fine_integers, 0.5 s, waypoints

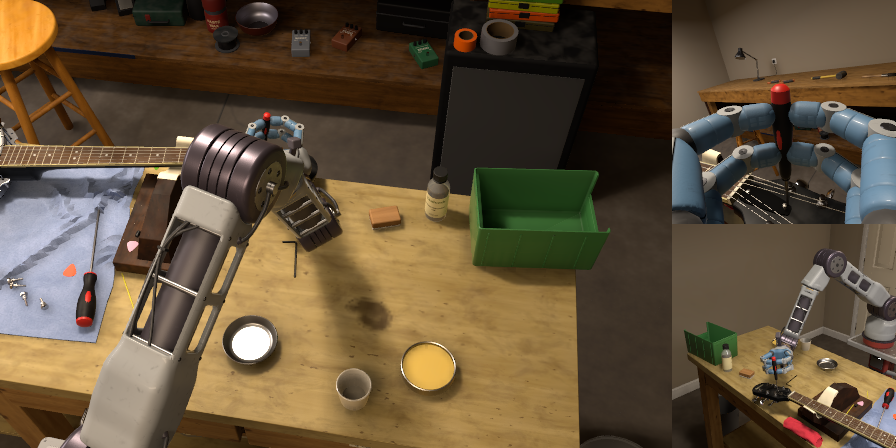R 981 6 176, 80 59 9, 59 -79 -17, 9, tips 18 -13 130, 18 11 130, -18 9 131, -18 -10 131. Base. Camera 4 -371 1194, 60 15 -79, 21 -98 -2
98117,629,17620,-17547,-4104,-18159,886,1790,-1337,12973,1842,1149,12999,-1842,923,13131,-1842,-1009,13089,0,0,0

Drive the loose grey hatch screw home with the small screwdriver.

98266,426,17518,-21364,1758,-20786,0,1819,289,11858,1942,-1529,10783,-1742,-1325,11431,-1742,1556,10913,-6,24,1
